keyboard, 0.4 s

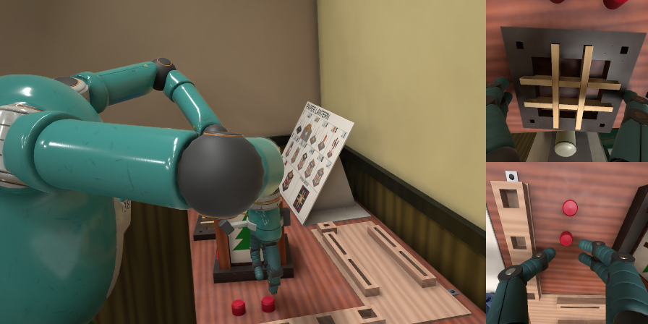R 10 443 755, -1 100 0, -23 -1 97, 34, tips 0 -26 145, 12 25 147, -12 25 147. L -93 491 1155, 0 100 3, -2 3 -100, 126, tips 0 89 137, 12 -88 138, -12 -88 138. Base. Camera 506, -2 27 96, 100 9 0

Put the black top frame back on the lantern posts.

L> thumb 0 1 -1 index 0 4 3 middle 0 10 6
